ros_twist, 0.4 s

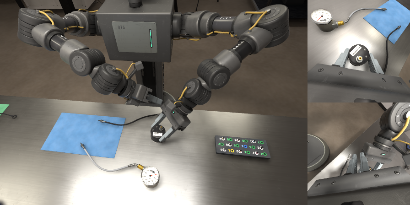R 502 155 114, -22 69 -69, 55 67 50, 10. L 586 168 33, 40 -60 -69, -83 -56 0, 56. Camera 917 230 619, -62 -13 -77, -14 99 -6

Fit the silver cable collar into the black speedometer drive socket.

right_twist: {linear: {x: -0.038, y: 0.023, z: -0.088}, angular: {x: -0.28, y: 1.05, z: -1.11}}
right_gripper: {position: 0.036}
left_twist: {linear: {x: 0.000, y: 0.000, z: 0.000}, angular: {x: 0.00, y: 0.00, z: 0.00}}
left_gripper: {position: 0.042}
